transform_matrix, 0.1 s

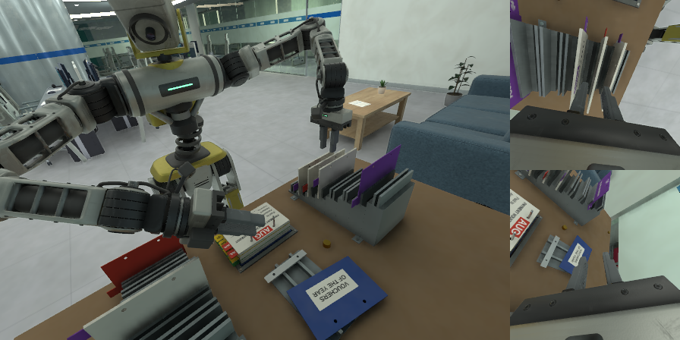R 536 -71 237, 36 81 -46, 48 26 84, 28. L 394 317 200, 0 -1 -100, -100 0 0, 26. Base. Camera 795 -216 544, -71 45 -54, 59 80 -11
right matrix: -0.803 0.479 0.355 0.536 0.517 0.263 0.814 -0.071 0.296 0.838 -0.459 0.237; gripper: 0.028
left matrix: 0.000 -1.000 0.002 0.394 -1.000 0.000 -0.010 0.317 0.010 -0.002 -1.000 0.200; gripper: 0.026
base: 0.000 0.000 0.000

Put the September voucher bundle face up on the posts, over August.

right matrix: -0.803 0.479 0.356 0.536 0.518 0.263 0.814 -0.071 0.296 0.838 -0.459 0.237
left matrix: 0.009 -1.000 -0.002 0.394 -1.000 -0.009 0.002 0.320 -0.002 0.002 -1.000 0.199
